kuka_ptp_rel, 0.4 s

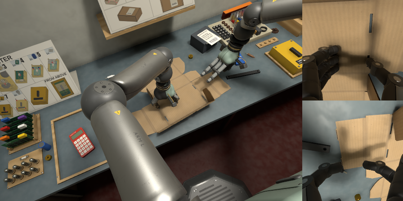R joints 99 34 -126 82 -52 20 44, 594 -219 62, -2 21 -98, -12 97 21, 36, tips 0 -28 129, 23 100 131, 0 26 131, -23 100 132. L joints 87 16 -111 75 -67 3 61, 576 92 21, 0 0 -100, 0 100 0, 55, tips 0 37 145, 23 -35 147, 0 -36 147, -23 -35 147. Torso joints 754. Base. Camera 179 243 763, 51 -11 -85, -38 -92 -11

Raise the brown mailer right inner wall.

R: PTP_REL {A1 -0.37, A2 -0.42, A3 -0.37, A4 -0.42, A5 -0.15, A6 -0.72, A7 -0.12}
R: GRIP(35.9)
L: GRIP(57.9)
